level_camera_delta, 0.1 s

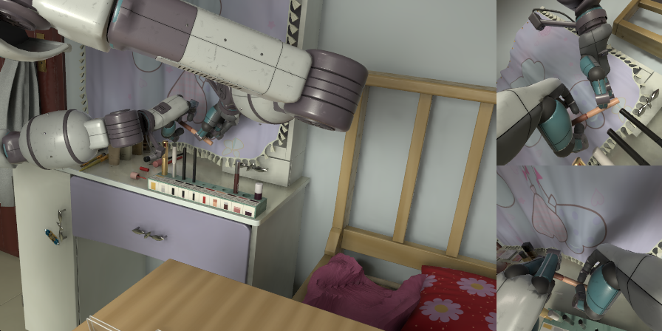R -98 410 1376, -57 81 15, 45 15 88, 0, tips 25 44 133, 28 69 135, 9 56 79. L -152 380 1411, 24 55 80, -49 78 -39, 13, tips 24 -34 133, 26 -80 135, 9 -55 84. Base. Camera 551, 3 33 94, 100 -8 0

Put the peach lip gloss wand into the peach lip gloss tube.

R500500500t501508496i501492495m500499501 L495492491499502499502t500501500i500499500m500500507 B500500500
